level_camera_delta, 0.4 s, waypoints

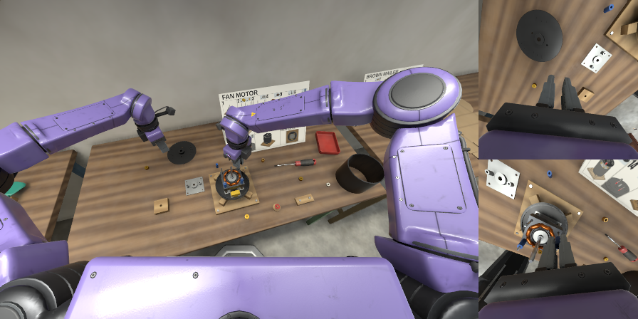R -4 541 332, 1 100 0, 61 0 80, 11. L -306 541 407, 1 100 0, 56 0 -83, 18. Base. Head 0 57. Camera 714, 0 84 54, 100 0 0

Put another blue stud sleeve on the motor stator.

R498501500500500500489 L500500501500500500500 B500500500 E500499
